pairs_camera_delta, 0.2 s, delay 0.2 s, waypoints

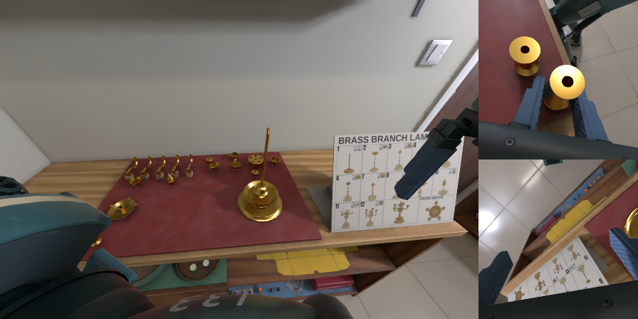R 260 50 176, 0 80 60, -90 -26 35, 110. L -468 234 433, 63 75 20, -42 55 -73, 30. Base. Head 26 37. Camera 488, 0 -80 -60

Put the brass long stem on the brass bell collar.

R: position x=+0 y=+0 z=+0 | L: position x=+61 y=-81 z=-44 rotation rx=+0.0 ry=-0.3 rz=+0.8 grip=-30 | base forward=+0 left=+0 turn_left=+0.0 | head pan=-0.5 tilt=-0.1
